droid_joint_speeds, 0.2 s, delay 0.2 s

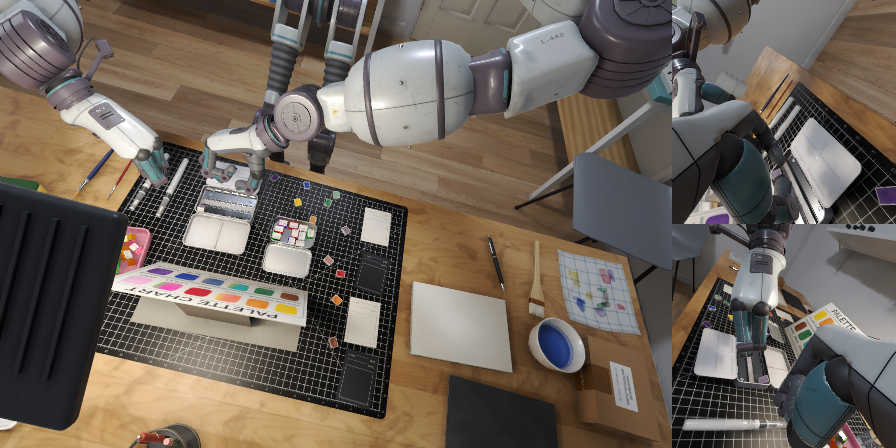R joints 52 49 -31 115 79 -60 -30, 630 -150 80, 8 19 -98, 38 90 21, 0, tips 29 55 100, 26 58 153, 8 54 93. L joints 120 39 -121 120 44 -22 7, 590 -28 51, 37 -8 -92, 8 100 -6, 9, tips 24 -37 133, 26 -79 135, 9 -54 93. Torso joints 422. Base. Camera 948 177 654, -49 5 -87, -21 96 17

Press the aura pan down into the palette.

[0.07, -0.19, -0.13, -0.12, -0.06, -0.04, -0.09, 1.00, 0.000, 0.000, 0.000, 0.000, 0.000, 0.000, 0.000, 0.000, 0.000, 0.56, -0.16, -0.74, 0.16, 0.23, 0.62, -0.40, 0.92, 0.000, 0.000, 0.000, 0.000, 0.000, 0.000, 0.000, 0.000, 0.000, 0.000, 0.000, 0.000, 0.00]
